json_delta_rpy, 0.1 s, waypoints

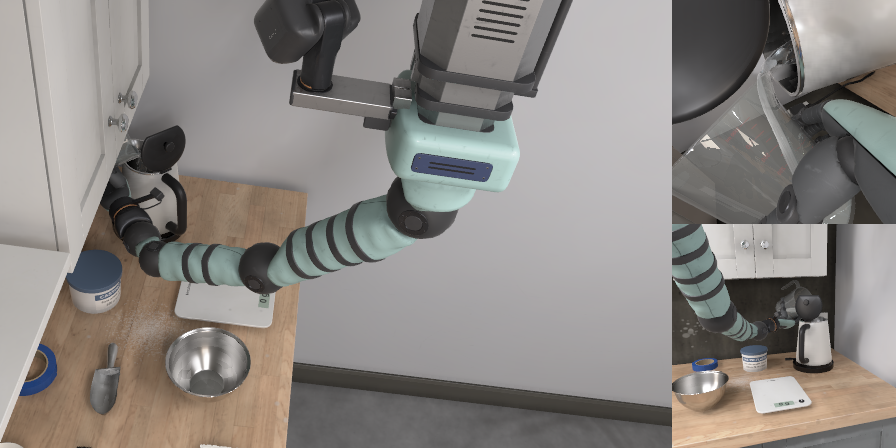R 636 -393 257, 67 -40 63, 12 -78 -62, 96, tips 15 -10 124, 27 112 121, 5 107 125, -16 105 122, -39 98 105. Base. Camera 237 889 1351, -9 -73 -68, -99 -3 16

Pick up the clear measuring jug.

{"arm": {"position": {"x": 0.6, "y": -1.7, "z": 3.1}, "rotation": {"roll": 0.3, "pitch": -1.1, "yaw": 0.3}, "grip": 0.93, "thumb": {"thumb_x": 2.9, "thumb_y": 42.0, "thumb_z": 3.0}, "index": {"index_x": 2.0, "index_y": -14.5, "index_z": 5.1}, "middle": {"middle_x": -1.0, "middle_y": -22.0, "middle_z": 0.9}, "ring": {"ring_x": -2.0, "ring_y": -6.6, "ring_z": 0.9}, "little": {"little_x": 0.1, "little_y": 0.2, "little_z": -0.1}}, "base": {"forward": -0.2, "left": -0.3, "turn_left": 0.0}}
